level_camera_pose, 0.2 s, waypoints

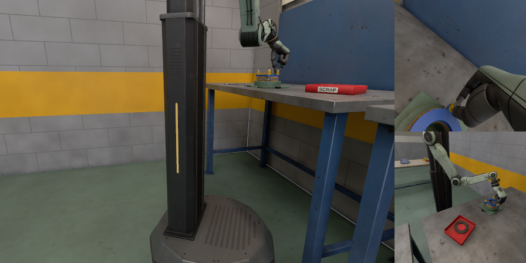R 503 -30 1422, 0 100 0, 95 0 31, 1, tips 20 42 148, 21 71 149, 8 54 76, -13 51 67. Base. Camera 942, 0 26 97, 100 -1 0
R626492605500600500595500531001t500500500i500500500m500500500r500500500 B500500500

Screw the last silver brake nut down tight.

R625492605500600500598500519000t508535484i507464482m500499501r500499500
